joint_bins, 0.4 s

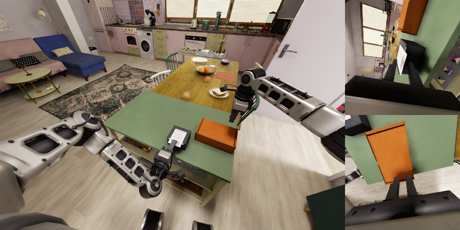R joints 73 25 -69 62 70 -94 -42, 569 -193 157, 0 0 -100, 96 -27 0, 18. L joints 63 24 -132 108 -35 -90 35, 422 68 68, 96 -21 -21, -20 4 -98, 30. Torso joints 326. Base. Camera 121 16 552, 72 14 -68, 19 -98 0

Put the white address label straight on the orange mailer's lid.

128 128 128 128 128 128 128 43 125 131 134 126 126 133 124 69 127 128 128 128
